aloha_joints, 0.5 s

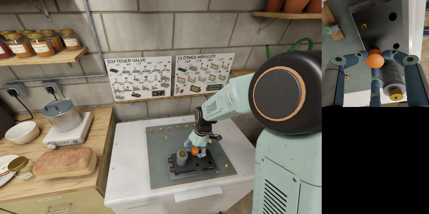R joints 5 17 120 1 36 -141, 399 -37 108, 0 0 -100, -71 71 0, 34, tips 0 -25 146, 22 12 146, -21 12 146. Torso joints 291. Base. Camera 56 197 704, 77 -12 -63, -15 -99 0
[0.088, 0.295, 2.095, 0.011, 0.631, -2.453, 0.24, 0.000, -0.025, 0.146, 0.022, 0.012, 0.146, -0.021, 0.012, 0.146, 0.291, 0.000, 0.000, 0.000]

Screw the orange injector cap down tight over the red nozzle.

[0.088, 0.305, 2.098, 0.011, 0.618, -2.358, 0.13, 0.000, -0.020, 0.144, 0.016, 0.008, 0.143, -0.014, 0.008, 0.144, 0.291, 0.000, 0.000, 0.000]
